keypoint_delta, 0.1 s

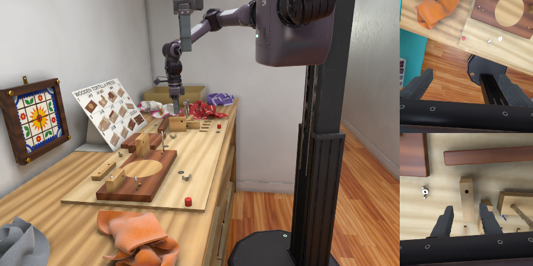R -128 337 1349, 0 100 0, 3 0 100, 43. L -35 17 704, 0 100 0, -9 0 100, 110. Base. Camera 1279, -1 32 95, 100 4 0

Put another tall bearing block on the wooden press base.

R500504500500500501500500501 L500500500 B500500500
